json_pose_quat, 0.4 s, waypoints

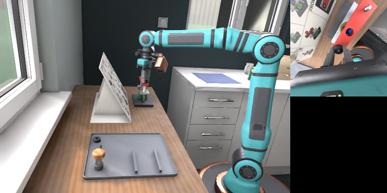R 582 -301 153, 0 0 -100, -72 -69 0, 27. Camera 784 800 473, -17 -92 -35, -98 16 8
{"arm": {"position": [0.582, -0.301, 0.153], "rotation": [0.001, -0.919, 0.394, 0.001], "gripper": 0.027}}

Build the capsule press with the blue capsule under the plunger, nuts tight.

{"arm": {"position": [0.583, -0.301, 0.153], "rotation": [0.002, -0.820, 0.572, 0.002], "gripper": 0.000}}
